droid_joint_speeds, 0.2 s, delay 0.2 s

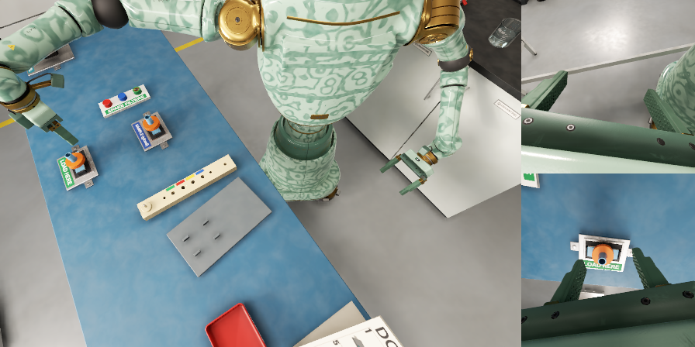R joints 58 103 -49 67 -119 114 149, 291 -727 1002, 0 1 -100, 62 78 1, 66. L joints -21 44 -4 96 128 -54 69, 313 288 667, 39 -75 -52, -91 -25 -32, 110. Torso joints 268. Base. Camera 713 -192 1570, -44 -1 -90, 2 100 -3

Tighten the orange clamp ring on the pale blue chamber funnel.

[0.01, 0.01, -0.01, 0.02, 0.01, -0.01, 0.01, 0.40, 0.00, 0.00, 0.00, 0.00, 0.01, -0.01, -0.01, 0.00, 0.000, 0.000, 0.000, 0.00]
